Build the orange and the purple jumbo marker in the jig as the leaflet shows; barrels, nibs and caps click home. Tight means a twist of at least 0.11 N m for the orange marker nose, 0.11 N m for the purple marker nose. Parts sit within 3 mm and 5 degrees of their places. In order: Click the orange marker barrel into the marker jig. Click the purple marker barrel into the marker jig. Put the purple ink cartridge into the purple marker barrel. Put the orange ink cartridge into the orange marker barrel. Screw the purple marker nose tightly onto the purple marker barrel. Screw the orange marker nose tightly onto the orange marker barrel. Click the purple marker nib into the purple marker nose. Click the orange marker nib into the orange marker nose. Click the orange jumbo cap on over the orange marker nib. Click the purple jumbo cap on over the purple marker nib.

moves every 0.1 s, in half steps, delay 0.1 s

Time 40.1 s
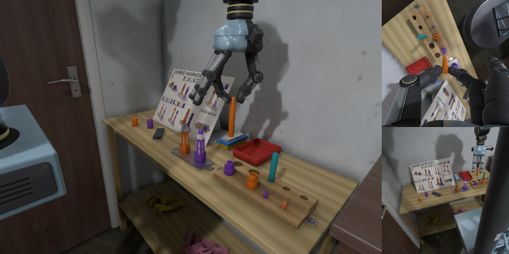C521 R527529388501600499401500484011t500481676i530601674m500516678r470603673e458395323

R418498605i500497501
R415500603i500496502
R412506596
R416512585
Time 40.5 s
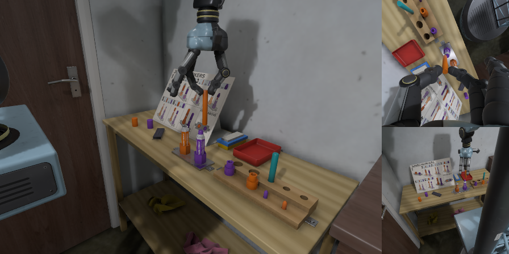C521 R510529410500600499401500484011t500481676i530597675m500516678r470603673e457394331

R435522561
R459528536
R485522514
hold
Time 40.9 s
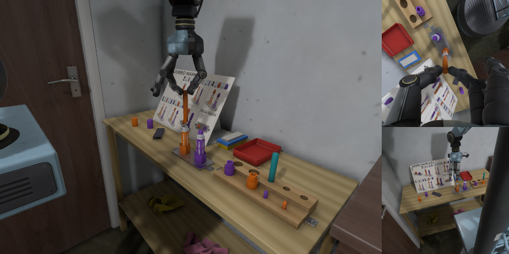C521 R496534424500600499401500484011t500481676i530595676m500516678r470603673e458396339

R498500499
hold
R500500500
hold
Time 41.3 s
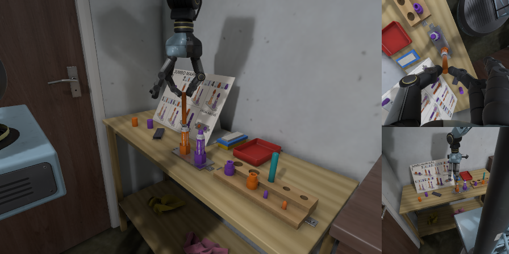C521 R495535424500600499401500484011t500481676i530595677m500516678r470603673e459396339

hold
R503504499
R503506499
R503508499
R502508501
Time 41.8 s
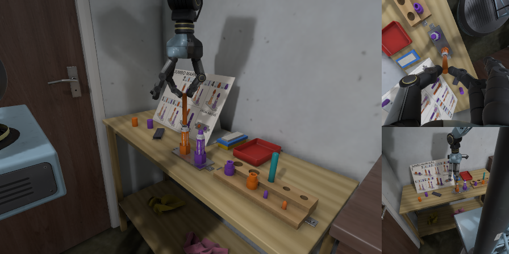C521 R496536424500600499401500484011t500481676i530595677m500516678r470603673e459396339

R500512500
R500516500
R500520500
R502524501
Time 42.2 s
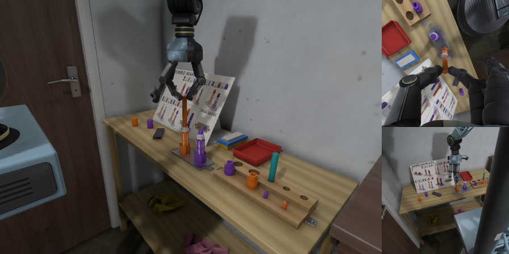C521 R496538424500600499401500484011t500481676i530595677m500516678r470603673e461397340

R501536498
R501548498
R500556500
R500558500
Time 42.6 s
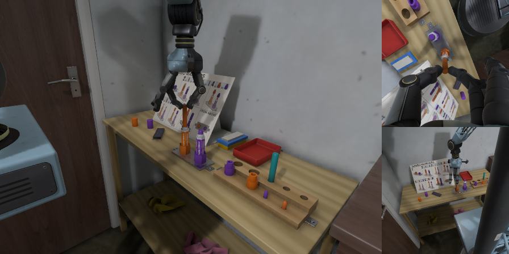C521 R496547424500600499401500484011t500481676i530595677m500516678r470603673e466400343

R500556500
R500552500
R500542500500500500500
R500532500
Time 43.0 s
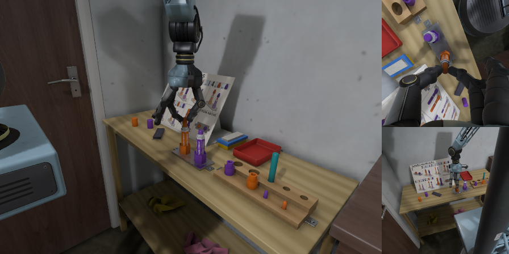C521 R496558424500600499401500484011t500481676i530595677m500516678r470603673e472405348

R500518500
R500510500
hold
hold
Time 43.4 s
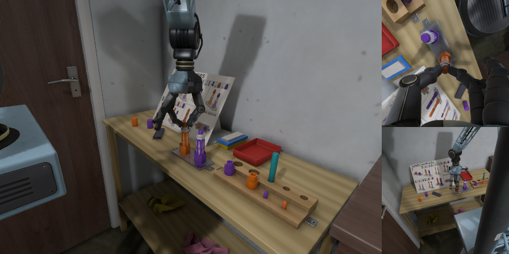C521 R496562424500600499401500484011t500481676i530595677m500516678r470603673e475407350

hold
R498500499t500506498m500491497r500504498
R498500499t500502499m500497499r500501499
Rt500499500m500501500r500499500
R500496500r500499501
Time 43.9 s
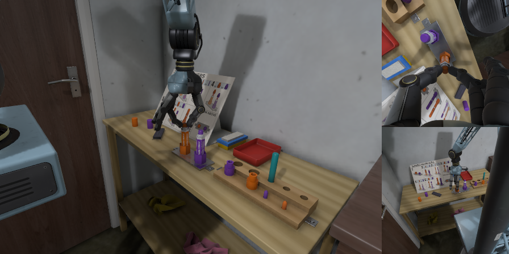C521 R496562424500600499401500484012t500481676i530595677m500516678r470604673e475407350

R500494500t500499500
R500488500t500499500m500501500
R500474500t500497500i500504498m500503500r500502499
R505460496t500492500i500512493m500508500r500508495
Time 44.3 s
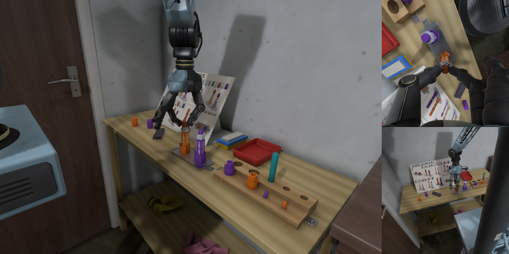C521 R496560424500600499401500484015t500479676i530595677m500518678r470604673e474406350

R521460477t500492500i500517491m500509500r500514490
R541470455i500516490m500507500r500511492
R565484432i500516489r500507495
R578494414i500511491r500510492
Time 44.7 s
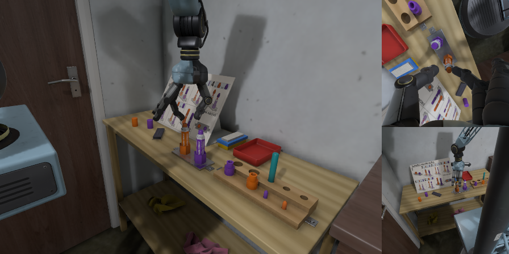C521 R502553418500600499401500484031t500472676i530612667m500526678r470614666e471403343

R585502406i500510492
R585508406i500506495r500508493
R579520412i500504497
R572536420i500502498r500503497
